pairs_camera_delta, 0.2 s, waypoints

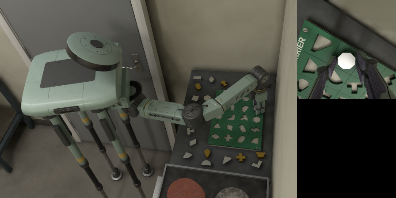R 565 40 1848, 19 62 76, 27 71 -65, 46. Base. Camera 1578, -19 -62 -76

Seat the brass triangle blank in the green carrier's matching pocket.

position x=+0 y=+0 z=+0 grip=+2 | base forward=+0 left=+0 turn_left=+0.0
